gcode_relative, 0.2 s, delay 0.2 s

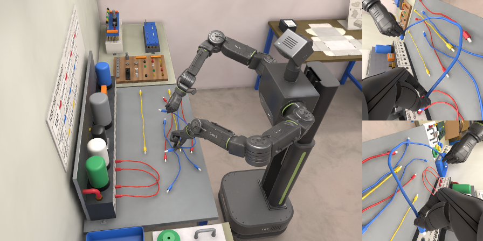R 602 -142 166, 52 -27 -81, 24 96 -16, 0, tips 13 29 105, 14 44 106, 5 37 53, -9 36 47, -18 35 43. L 602 120 167, 47 32 -82, -34 92 17, 0, tips 12 -29 105, 14 -45 106, 6 -38 53, -8 -36 47, -18 -35 43. Base. Camera 748 1073 1279, -13 -71 -69, -99 14 4

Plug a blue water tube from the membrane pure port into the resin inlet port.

T1 G91 G1 X-0.4 Y-0.2 Z-0.1 A0.3 B0.0 C0.4 S0.0
T2 G91 G1 X-0.3 Y-1.9 Z-0.4 A-0.1 B0.0 C-0.7 S0.0
